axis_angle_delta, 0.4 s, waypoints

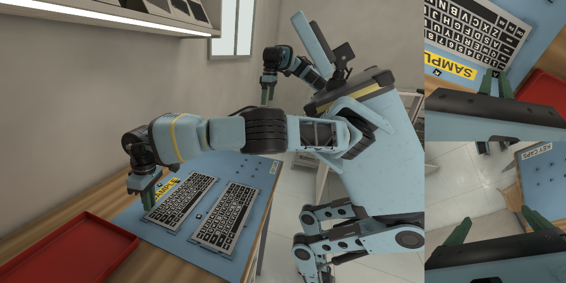R 425 -80 250, 0 0 -100, 0 100 0, 110. L 552 607 43, 0 0 -100, -29 96 0, 15. Base. Camera 145 928 462, 47 -79 -40, -86 -51 1

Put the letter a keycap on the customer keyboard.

right position: 0.0 0.0 0.0
left position: -14.5 -2.8 -0.1; rotation: -0.04 0.02 -1.00 8.0; gripper: 1.4
base: 0.0 0.0 0.0
